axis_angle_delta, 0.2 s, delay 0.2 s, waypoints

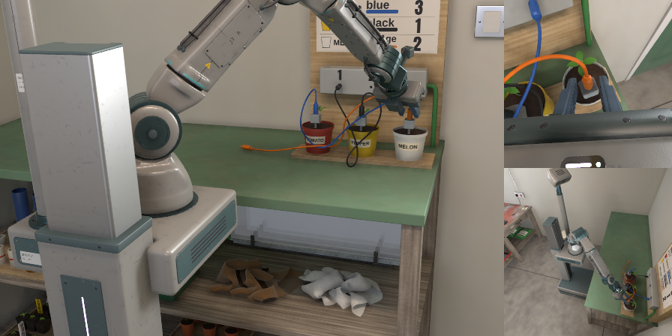R 620 -425 146, 71 -20 -67, -28 -96 -2, 30. Base. Camera -915 -595 540, 88 35 -33, 36 -93 -4

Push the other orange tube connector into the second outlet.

position: -7.2 2.2 4.7; rotation: -0.25 0.52 0.81 7.4
base: 0.0 0.0 0.0
